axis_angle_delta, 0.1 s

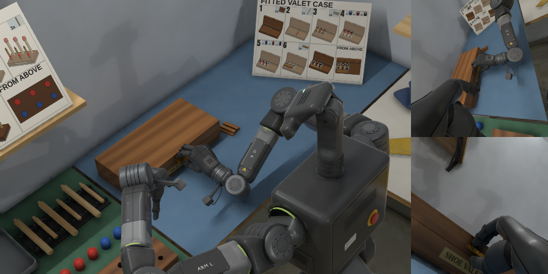R 567 -4 65, 87 -1 -50, 50 1 87, 15, tips 15 29 126, 24 59 125, 7 60 126, -10 42 56, -22 42 51. L 391 248 222, 0 0 -100, -53 85 0, 96, tips 15 11 123, 24 -106 124, 6 -106 125, -10 -40 66, -21 -40 59. Base. Camera -484 926 1496, 51 -51 -69, -73 -68 -5

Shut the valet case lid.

right position: 0.0 0.0 0.0; gripper: 4.0; thumb: 0.0 -1.3 -0.1; index: 0.1 1.6 0.0; middle: 0.0 1.5 -0.1; ring: 0.0 0.0 0.4; little: 0.1 -0.2 0.5
left position: 0.0 0.0 0.0; thumb: 0.0 0.1 0.0; index: 0.0 0.0 0.0; middle: 0.0 -0.1 0.0; ring: 0.0 0.0 0.0; little: 0.0 0.0 0.0
base: 0.0 0.0 0.0
